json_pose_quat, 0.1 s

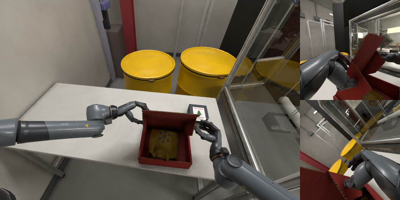R 508 -184 229, 71 70 -12, 68 -72 -12, 36, tips 16 21 123, 26 73 125, 6 73 125, -15 73 121. L 517 85 245, -5 -74 -68, -80 44 -42, 38, tips 16 -20 123, 26 -74 125, 6 -74 124, -15 -69 121. Base. Head 7 46. Camera 131 9 769, 69 8 -72, 12 -99 0
{"right": {"position": [0.508, -0.184, 0.229], "rotation": [0.287, -0.710, -0.241, -0.596], "gripper": 0.036, "thumb": [0.016, 0.021, 0.123], "index": [0.026, 0.073, 0.125], "middle": [0.006, 0.073, 0.125], "ring": [-0.015, 0.073, 0.121]}, "left": {"position": [0.517, 0.085, 0.245], "rotation": [0.198, 0.398, -0.824, 0.351], "gripper": 0.038, "thumb": [0.016, -0.020, 0.123], "index": [0.026, -0.074, 0.125], "middle": [0.006, -0.074, 0.124], "ring": [-0.015, -0.069, 0.121]}, "base": [0.000, 0.000, 0.000], "head": [0.119, 0.800]}

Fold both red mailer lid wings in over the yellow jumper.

{"right": {"position": [0.505, -0.182, 0.226], "rotation": [0.288, -0.709, -0.240, -0.597], "gripper": 0.041, "thumb": [0.017, 0.016, 0.124]}, "left": {"position": [0.512, 0.083, 0.241], "rotation": [0.189, 0.389, -0.828, 0.357], "gripper": 0.037, "thumb": [0.017, -0.020, 0.123], "index": [0.026, -0.075, 0.125]}}
